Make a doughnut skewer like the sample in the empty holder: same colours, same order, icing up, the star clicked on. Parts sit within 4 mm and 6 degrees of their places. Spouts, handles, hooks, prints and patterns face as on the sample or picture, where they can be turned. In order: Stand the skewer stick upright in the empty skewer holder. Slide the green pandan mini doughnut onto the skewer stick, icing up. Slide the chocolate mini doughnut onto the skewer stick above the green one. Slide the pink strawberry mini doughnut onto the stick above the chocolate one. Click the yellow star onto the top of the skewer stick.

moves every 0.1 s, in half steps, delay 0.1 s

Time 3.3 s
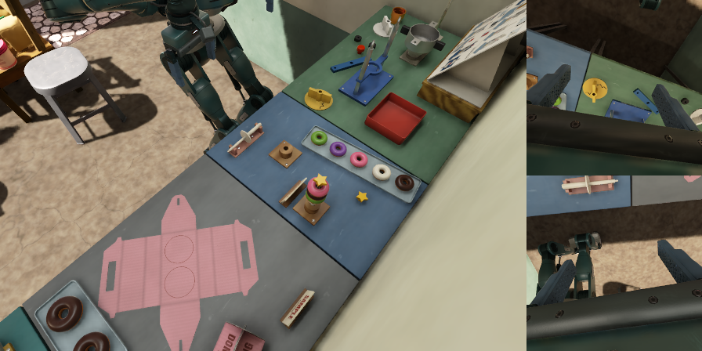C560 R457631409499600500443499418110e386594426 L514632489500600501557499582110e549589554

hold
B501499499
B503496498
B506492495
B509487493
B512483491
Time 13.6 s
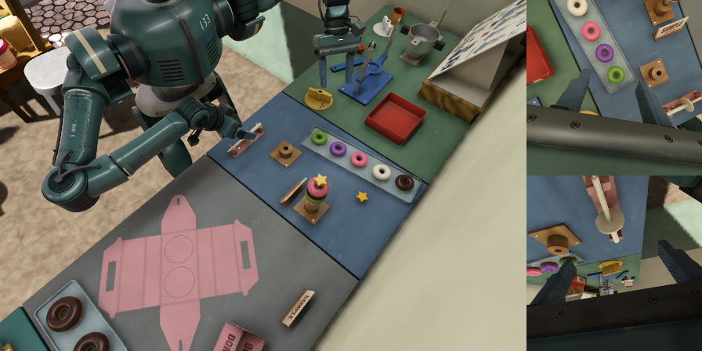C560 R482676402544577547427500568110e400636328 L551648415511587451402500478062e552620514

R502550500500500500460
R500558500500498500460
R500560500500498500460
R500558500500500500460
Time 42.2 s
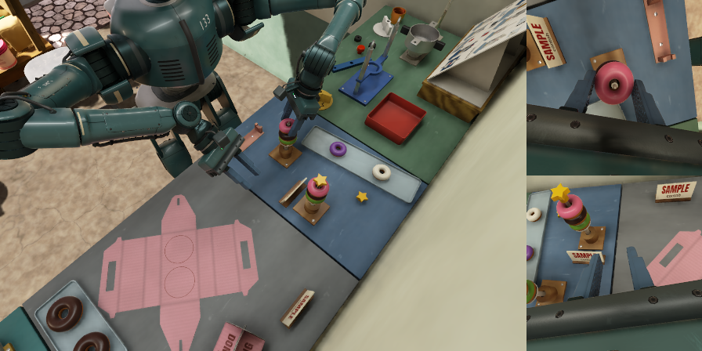C560 R494659345568564464453500411034e394594334 L517669393474596492470500595055e561613467

hold
hold
L500500500
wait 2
L519488507
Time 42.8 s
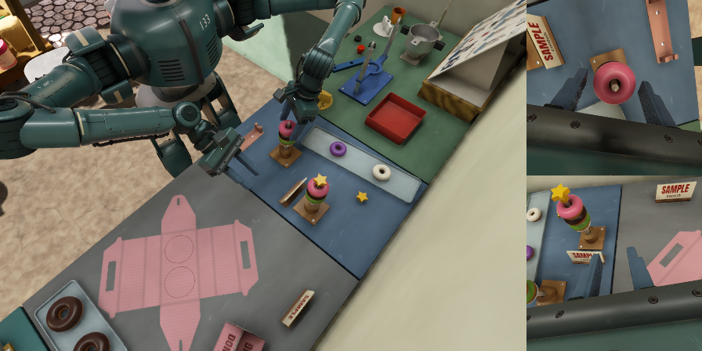C560 R494659345568564464453500411034e394594334 L517669393474596492470500595069e561613467

L540474513
L567460513500498500500
L587458510500494500500
L595478489500486500500
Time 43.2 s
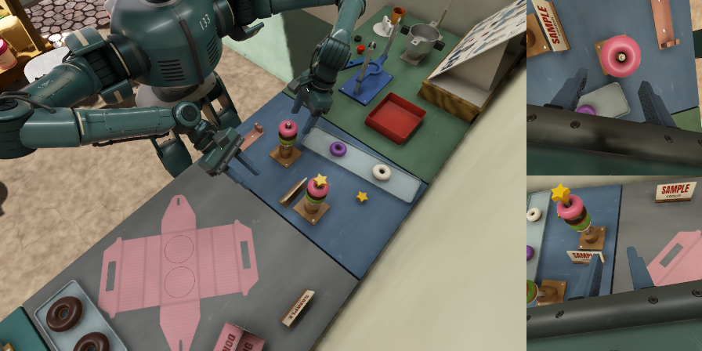C560 R494659345568564464453500411034e394594334 L531662396474596491468500595069e561613474

L589506464500478500500e500500490
L579536440500472500500e499504459
L571554423500466498479
L567564416500464498500
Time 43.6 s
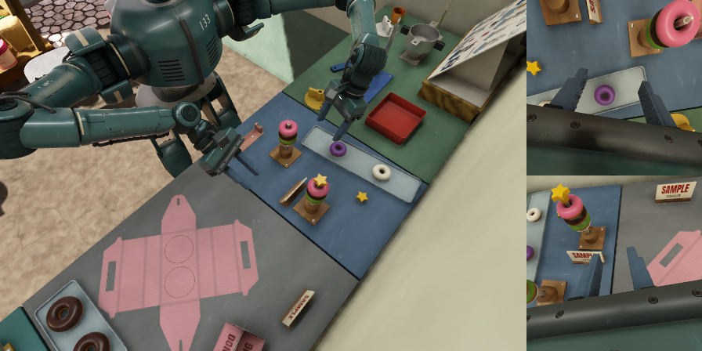C560 R494659345568564464453500412034e394594334 L549668384476596487450499587065e561614467

L565566413500464498500
L565568413500464498500
L565568411500462498500
L561564415500464498500
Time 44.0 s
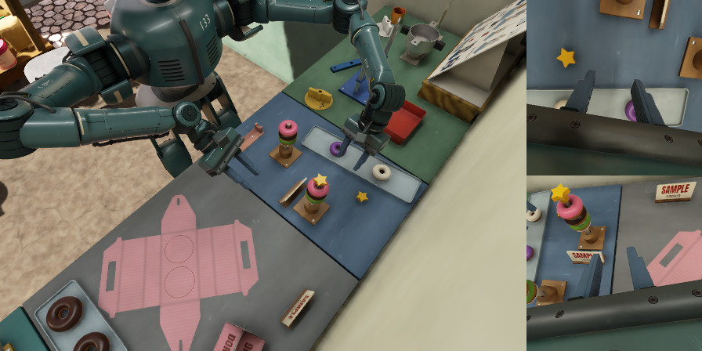C560 R494659345568564464453500412034e394594334 L563682366481596482428499570048e558621449

L555558422498468498500
L542544440498476498500
L527528460498484498500
L512514478498492498500
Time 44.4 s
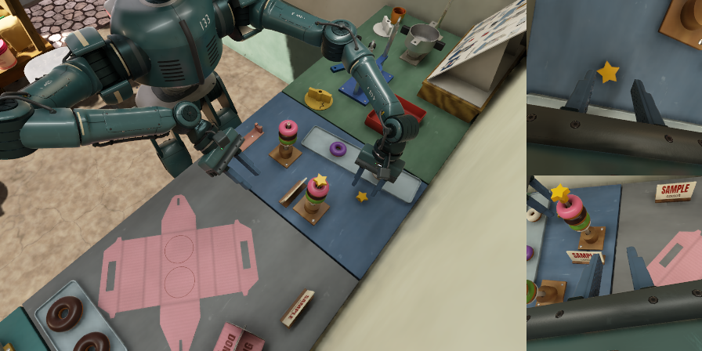C560 R494659345568564464453500412034e394594334 L572692353485597479417499556048e549628432

L503506492
hold
hold
L498520500
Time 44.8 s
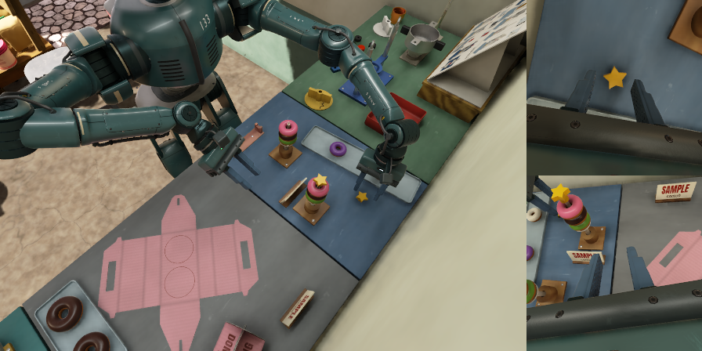C560 R494659345568564464453500411034e394594334 L573693352486597478416500555048e549629431

L496538499
L498544498
L500536498500500500460
L498520500500500500460
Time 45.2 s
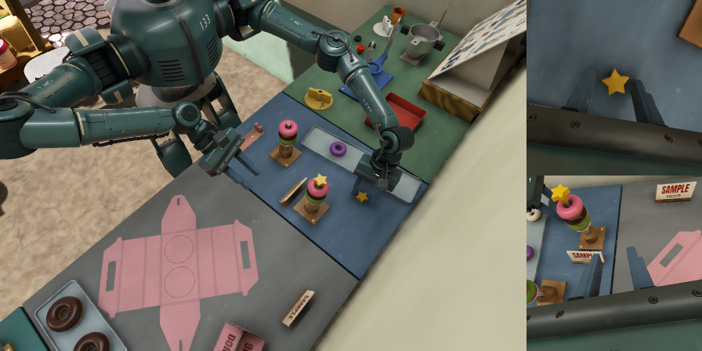C560 R494659345568564464453500411034e394594334 L572701352485597478416500555044e547633430

L498506500500500500460
L500500500500500498465
L500496500
L499478504500500500500
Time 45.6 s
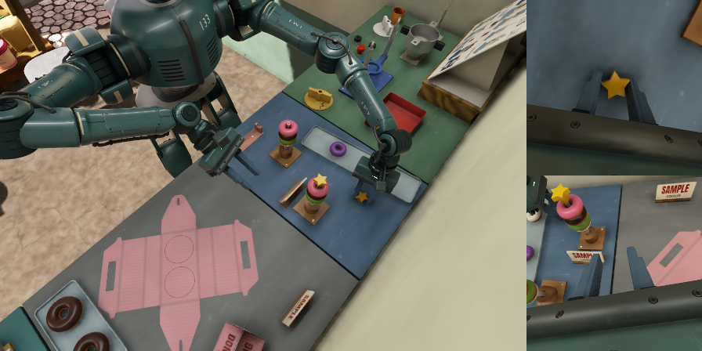C560 R494659345568564464453500411034e394594334 L572701352486597478416500555033e547633430

L495456507
L479430517500502500500
L463414530500504500500e535440556
L448416548502506502500e535438571
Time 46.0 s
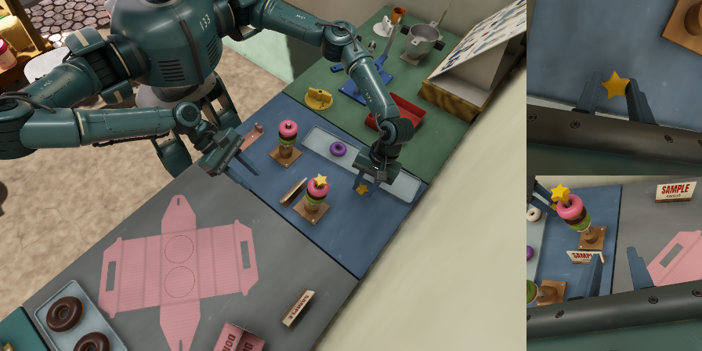C560 R494659345568564464454500411034e394594334 L568688356486597478417501556033e553624439

L433424560502506502500
L424436569502506502500
L419444572502508502500
L417452574502508502500
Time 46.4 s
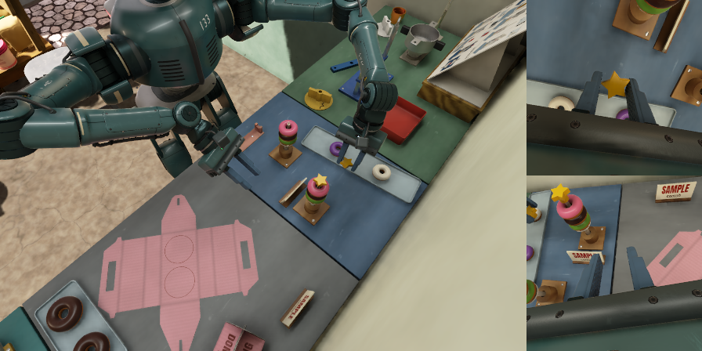C560 R494659345568564464454500411034e394594334 L551671371485597479420501560033e559614456

L417456576502508502500
L415456575502510502500e504472561
L417456574502510500500
L420460570502508500500
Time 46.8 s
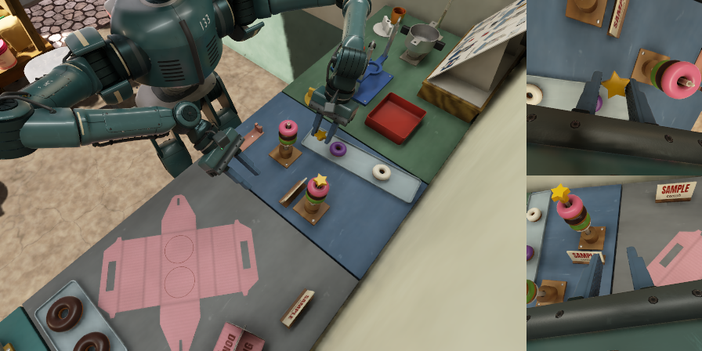C560 R494659345568564464454500411034e394594334 L535663386484597480424501565033e560609470

L427464565502506502500
L445472550502506502500
L465482531
L482492513
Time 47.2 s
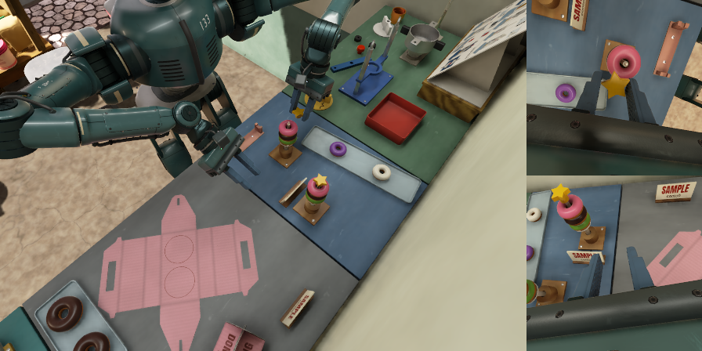C560 R494659345568564464453500411034e394594334 L523657396483597481426500568033e560607476

L493498505
hold
hold
L488502484
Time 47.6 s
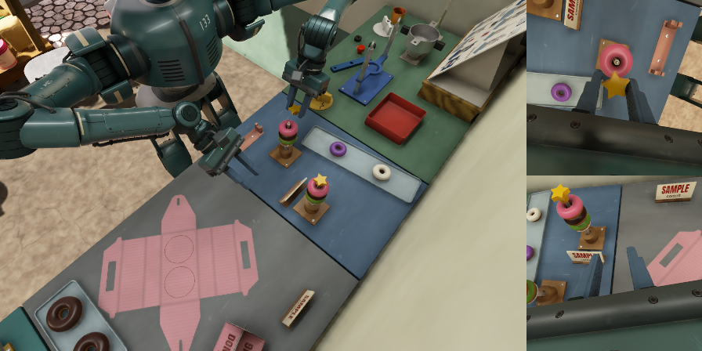C560 R494659345568564464453500411034e394594334 L522656397482597481426500568033e560607477

L477506470
L480516474498500500500
L488524486498500502500
L495526495
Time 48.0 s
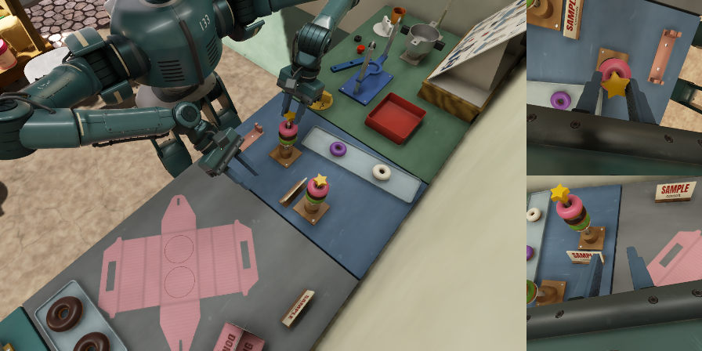C560 R494659345568564464453500411034e394594334 L518660392482596481426500568033e560607471

L498524498
L500522500e500502500
L502520500
L502520502
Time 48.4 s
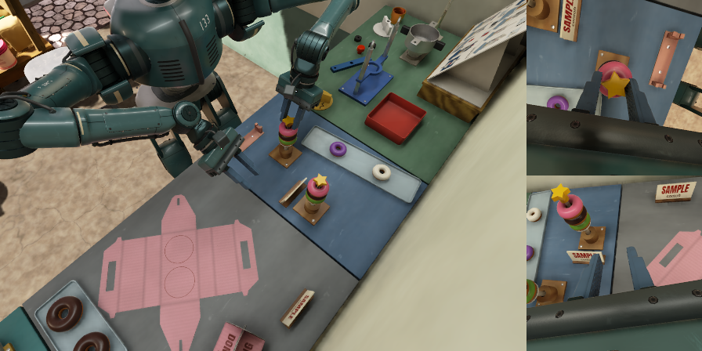C560 R494659345568564464453500411034e394594334 L518662392482596480427500568033e560608471

L502520502
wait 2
L500510502
L500502502502500498515
hold
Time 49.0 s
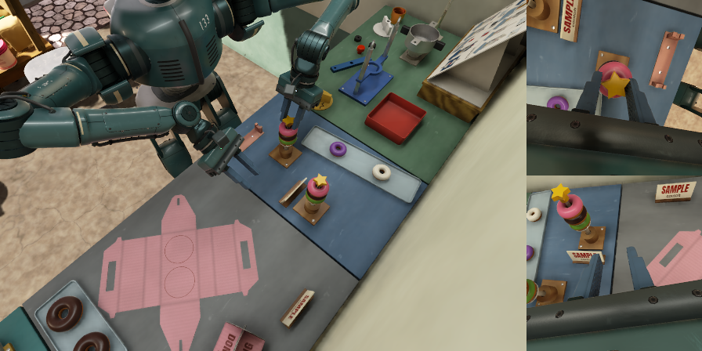C560 R494659345568564464453500411034e394594334 L518662392482596480426500568035e560608471

L500500500
hold
L502496500
L502480502
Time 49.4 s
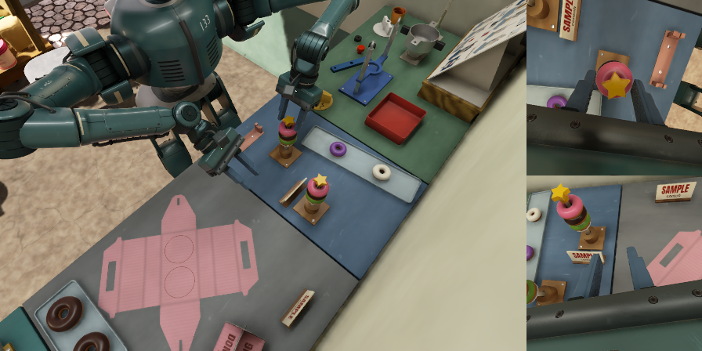C560 R494659345568564464453500411034e394594334 L518662392482596480427500568048e560608471

L505460505
L517442519
L531432533
L541434545
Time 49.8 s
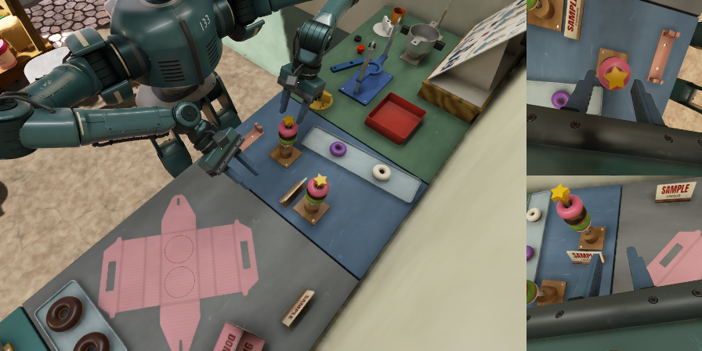C560 R494659345568564464453500411034e394594334 L522651396482596480426500568048e559605476

L545446550
L536460540e495496544
L524476524
L512488512
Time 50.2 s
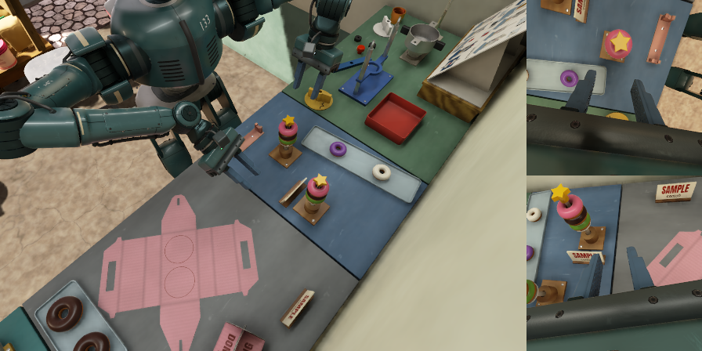C560 R494659345568564464454500411034e394594334 L529642404482596480426500568048e559605486

hold
hold
hold
hold
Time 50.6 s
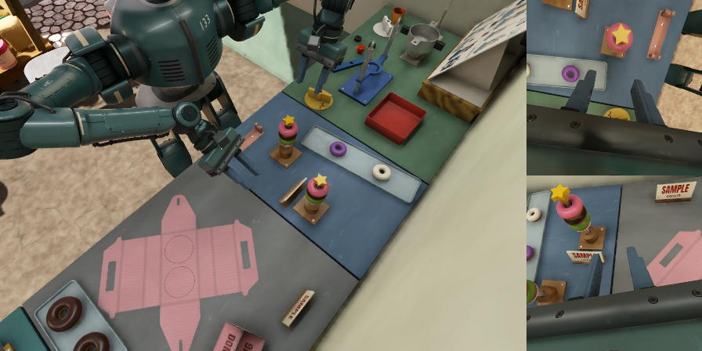C560 R494659345568564464453500411034e394594334 L530641405482596481426500568048e559605486

hold
hold
hold
hold
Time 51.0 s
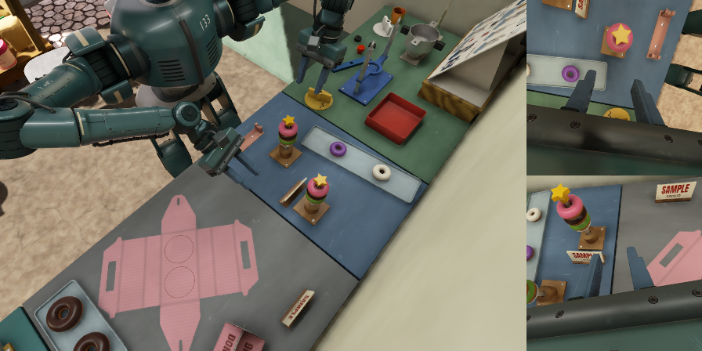C560 R494659345568564464453500411034e394594334 L530641405482596481426500568048e559605486

hold
hold
hold
hold
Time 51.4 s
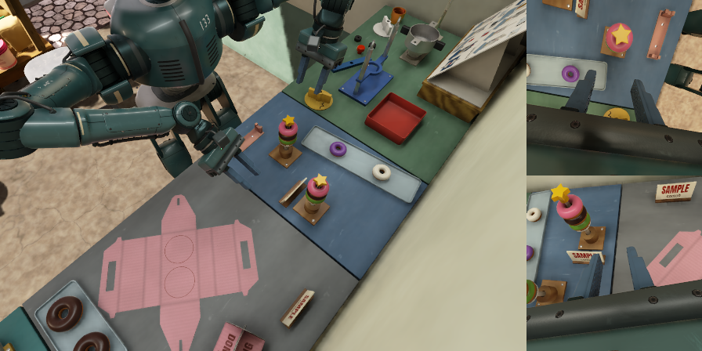C560 R494659345568564464453500411034e394594334 L530641405482596481426500568048e559605486

done
